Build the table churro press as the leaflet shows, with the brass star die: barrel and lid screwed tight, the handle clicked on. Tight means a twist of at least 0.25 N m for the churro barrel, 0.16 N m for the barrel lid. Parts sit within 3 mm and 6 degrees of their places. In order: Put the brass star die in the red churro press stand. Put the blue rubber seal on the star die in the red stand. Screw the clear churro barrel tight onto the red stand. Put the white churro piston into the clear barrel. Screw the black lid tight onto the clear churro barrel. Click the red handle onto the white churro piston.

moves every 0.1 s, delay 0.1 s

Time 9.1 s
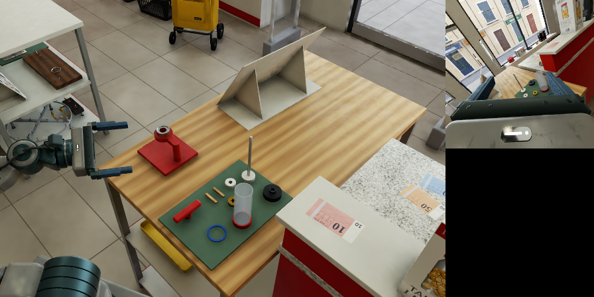C545 R443679424598507521517536408110e326692349

hold
R500500508498498500500
R500499521495495499500
R500499538492492498500
R499499551489489497500
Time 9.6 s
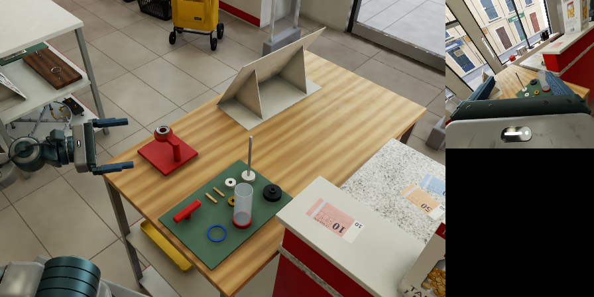C545 R443678429597507525521531407110e326690351

R499499558487487497500
R499498561487486497500
R500498561487485498500
R501499561486485498500e517466531
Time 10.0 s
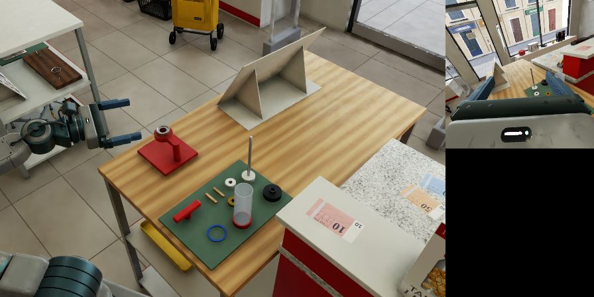C545 R443678452591509539538514409110e329680362

R502499559486485498500
R502499558486485498500
R502499556486485499500
R503499554486485500500
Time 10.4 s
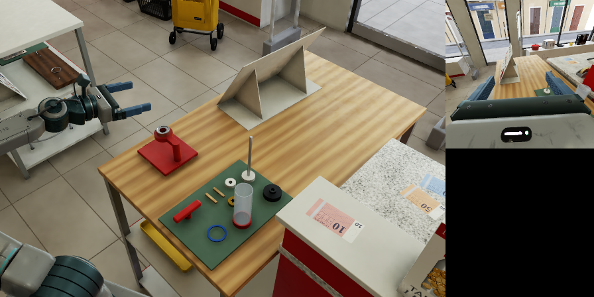C545 R443678476582516554556495417110e337666375

R504500553486485500500
R506500551486485500500
R507500548486485501500
R507500545486485502500
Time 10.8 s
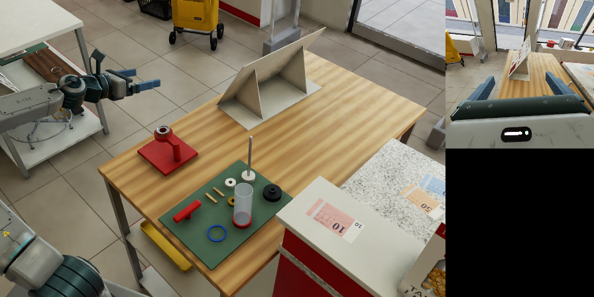C545 R445678497571528565571480432110e352648386

R508500542486485502500
R509500540485485502500
R510499536486486502500e568470517
R511498531488487502500e564478515
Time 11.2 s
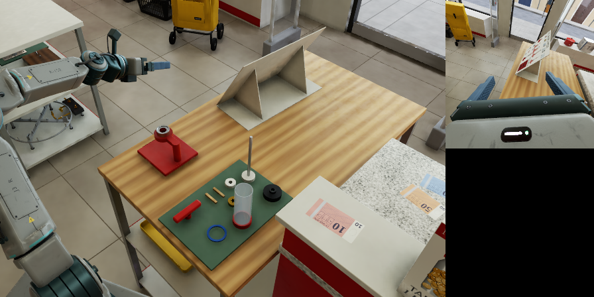C545 R449679515556544570583470452110e377631395

R510499524490490502500e555486512
R511498517493493502500e546491509
R509499510e530496505
Re515498502
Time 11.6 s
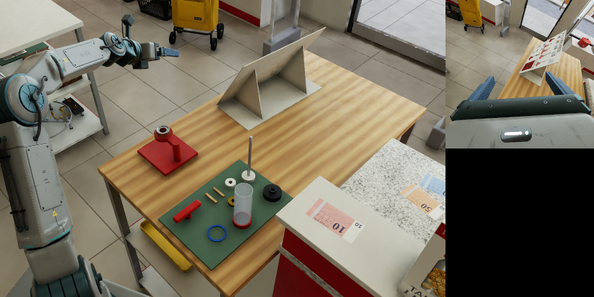C545 R453678524547554570588467467110e399625400

R500500501500499500500
hold
hold
R511506494500502501500
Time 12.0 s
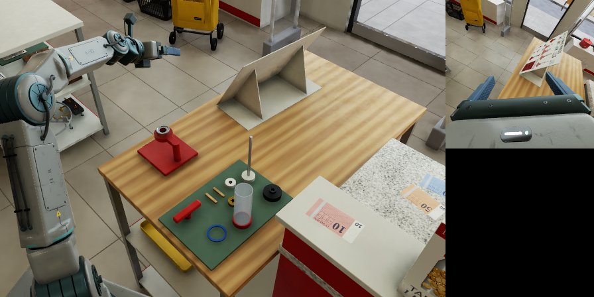C545 R454678524546554571589467468110e403625400

R522512488500504502460
R535519479500507504460
R541523473500510505462
R543526468500512506500
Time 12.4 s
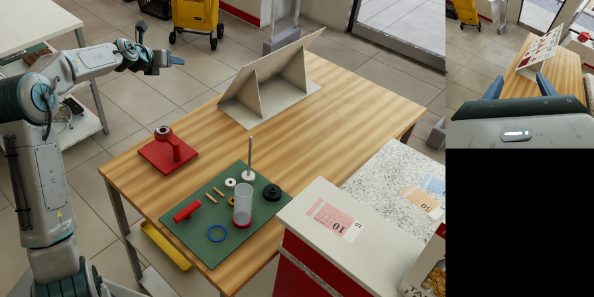C545 R464684518549556567587471461070e405624400

R541527466501513506500
R539528463501513506500
R536529461501513506500
R533529460500513506500
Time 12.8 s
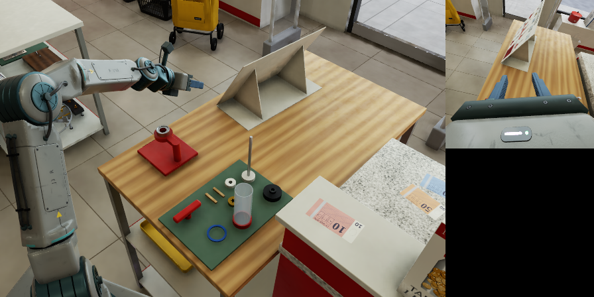C545 R480695504555559559581478446052e406624400

R531530458500513506500
R528530456500513506500
R526531455501513506500
R524531455501513506500
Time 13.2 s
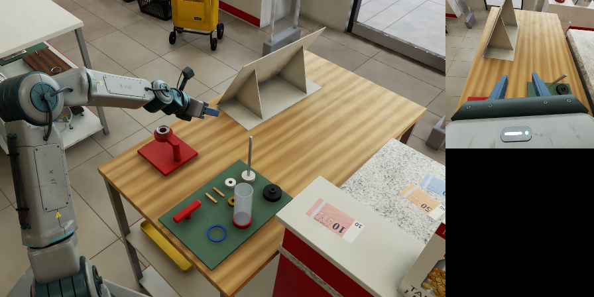C545 R492707487560564549572485432052e407624401

R523532454500513506500
R521533454500513506500
R519535455500513506500
R516537456500513506500
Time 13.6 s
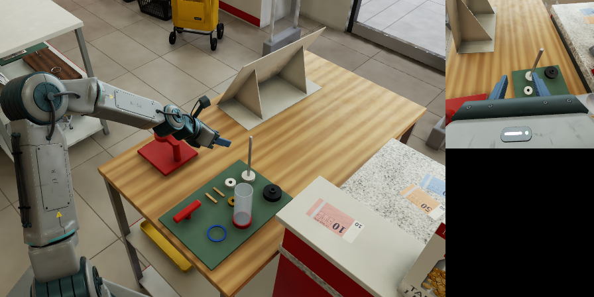C545 R501720468562568539559492420052e409625402

R515539457500513506500
R514542459501513506500
R512545463501513506500
R509545471500511505500
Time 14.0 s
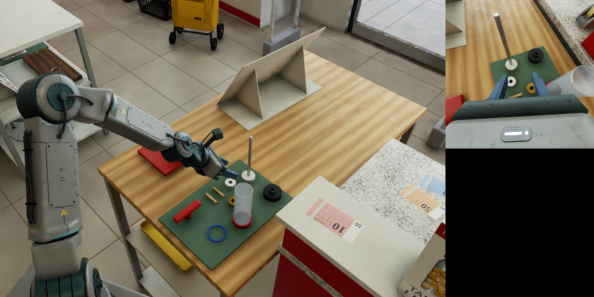C545 R507736451562573528544497410052e413630408

R506543479500509504500e516521520
R503535487500506503500e514519517
R502525493500504502500e509515512
R500513498e503509507
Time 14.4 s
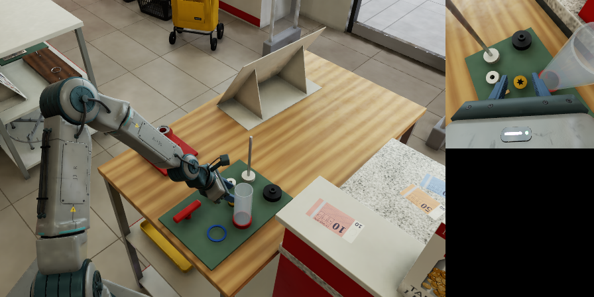C545 R509752443561576521533499406052e419638416

Re501504502
hold
hold
hold
R502506501
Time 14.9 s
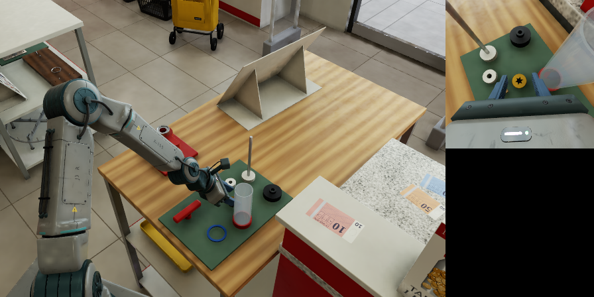C545 R509754443561576521533499405052e419640418

R503511502
R503513503
R502509503501500500500
R501505501
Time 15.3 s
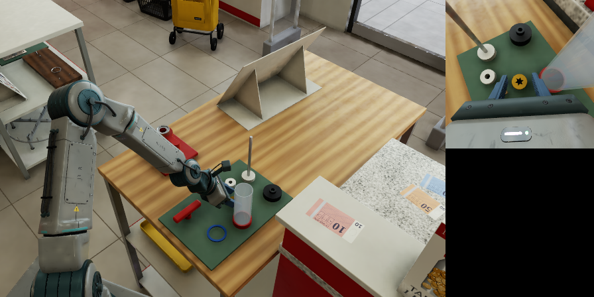C545 R510758444561576520533499405052e420643420

hold
hold
R500500500500500500460
R500500500500500500460
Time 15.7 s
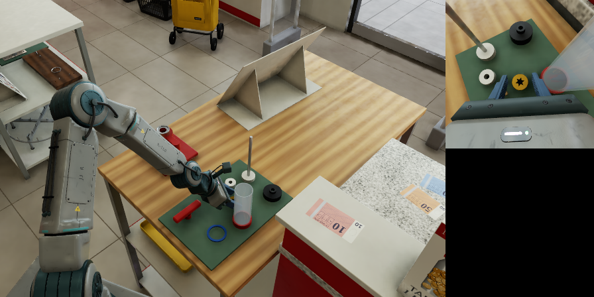C545 R510759444561576521532500405052e421645421

R500500500500500500463
hold
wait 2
R498487504500499500500
R496475510500497500500
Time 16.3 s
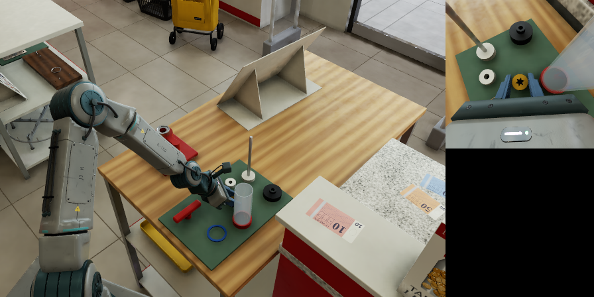C545 R510759444561576521532500405034e421645421

R489467525500492500500
R483467539500487500500
R477470549500484500500
R474473550500483500500
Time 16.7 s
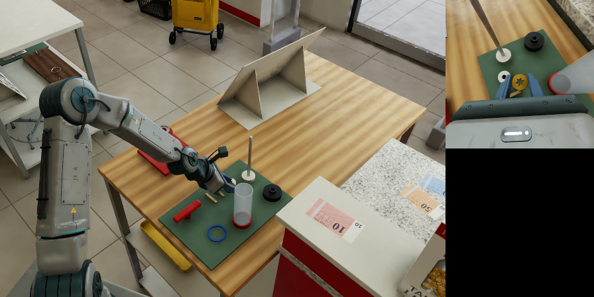C545 R506748453559576527542500409034e419636414

R472476550500483500500
R469477550501483500500
R465479548501483500500
R462480546501483500500
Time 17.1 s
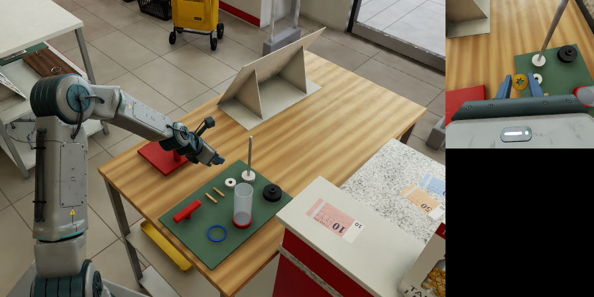C545 R495738474551576540562500422034e419630409

R458481542500483500500
R454482539500483500500
R450483533500483500500
R447485528500483501500
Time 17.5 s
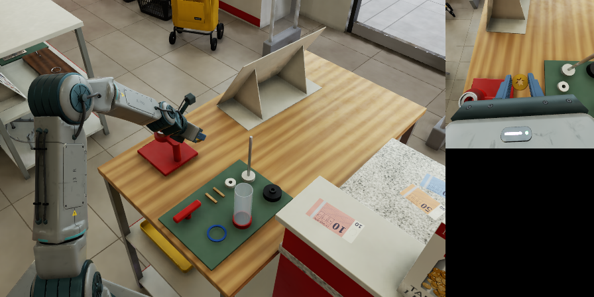C545 R478730491540576551579500439034e420627405

R447489522501484501500
R451493517501486500500
R462500511500490500500
R475503507500495500500
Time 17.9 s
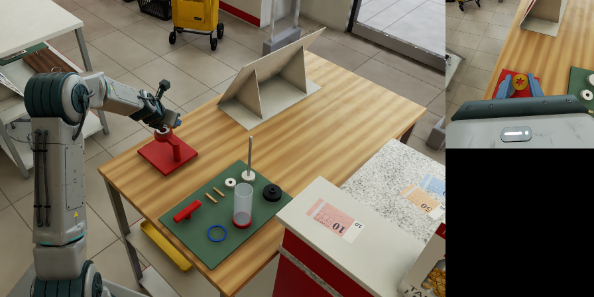C545 R457726501527576559590500457034e419624402

R489504502
R496502500
hold
hold
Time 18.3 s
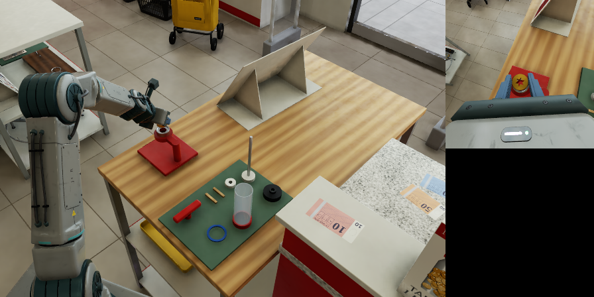C545 R450727503525576560592500462034e417625403

hold
R500506500
R500511500
R500514500
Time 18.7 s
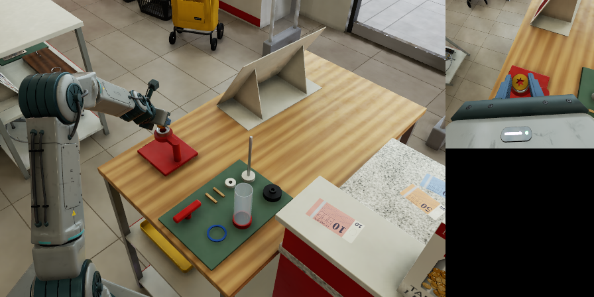C545 R451728503525576560592500461034e417625403

R500511500
R501508500
R501507500
R500505500
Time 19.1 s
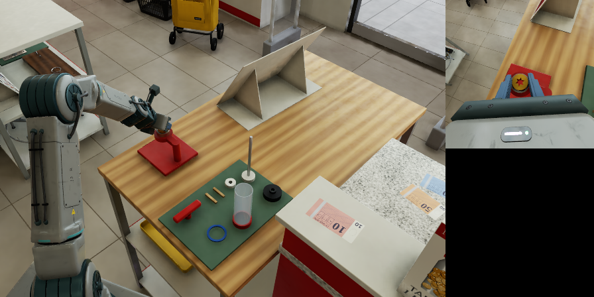C545 R451733503525576560592500461034e415628406

hold
R500501500
hold
hold
R500501500499499500518
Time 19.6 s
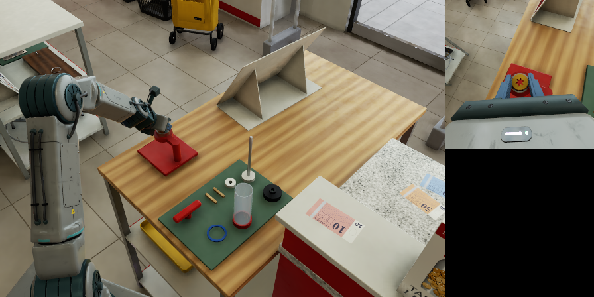C545 R451733503525576560592500461034e415628407

hold
R500500500500500500500
hold
R500500500
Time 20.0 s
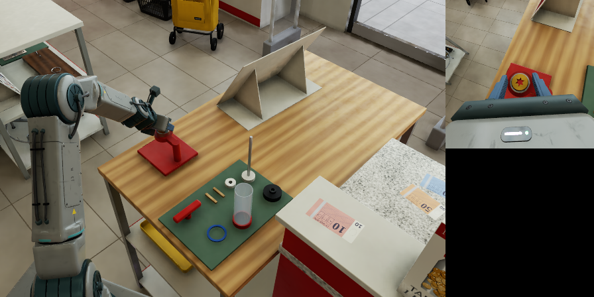C545 R451734503525576560592500462052e415628407

hold
hold
hold
R502488496
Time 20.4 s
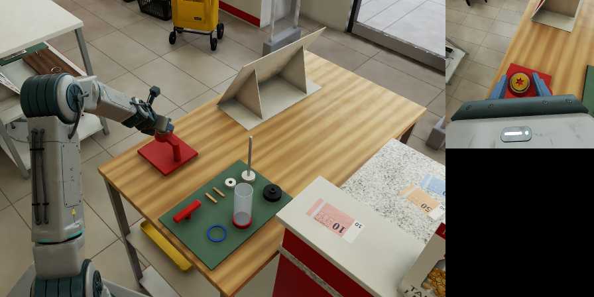C545 R451734503525576560592500462052e415629407

R505477490500499500520
R513474474
R521481459499498500500
R526488451499497500500
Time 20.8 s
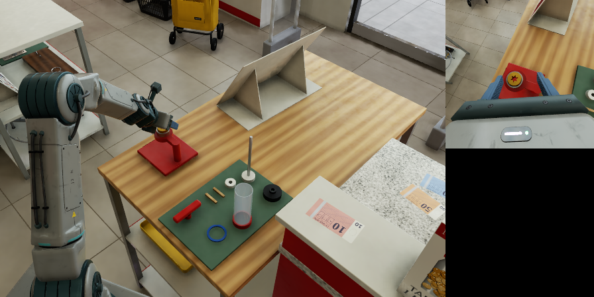C545 R454726496524576560593500463072e418623401

R528492448499497500500
R527498448499497501500
R526500448499497501500e530484465
R528503448499497500500e530487466
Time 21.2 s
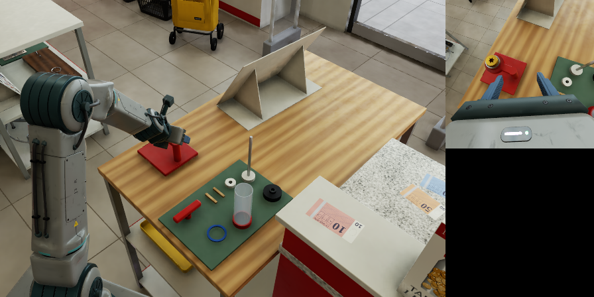C545 R464723475521577560594500467072e428614386

R528505447499497500500e527490468
R526508448499496500500
R526510448499496500500
R526513449
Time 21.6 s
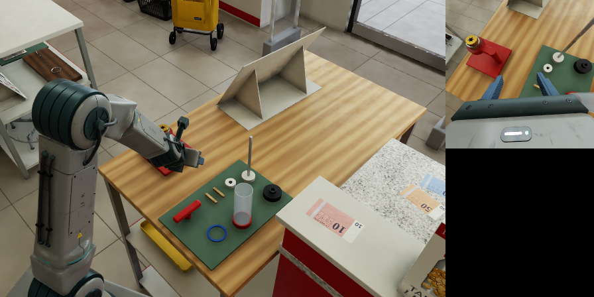C545 R475725454518578560596499472072e438609373

R526516449499498501500
R526520451
R526524452
R524530455
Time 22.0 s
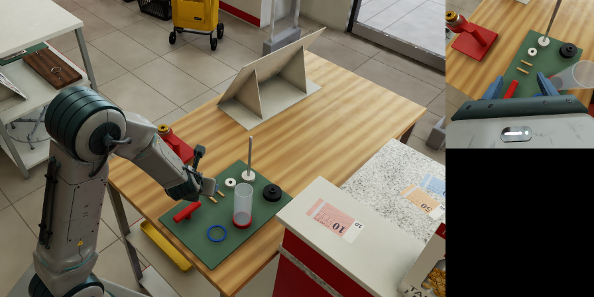C545 R486732433516578560597500474072e445609367

R521535459
R518539467
R513541476
R507535487
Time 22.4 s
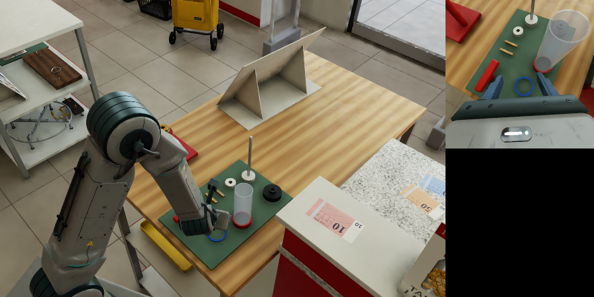C545 R494746418516578561597500474072e458615371

R503526494
R501513498
hold
hold
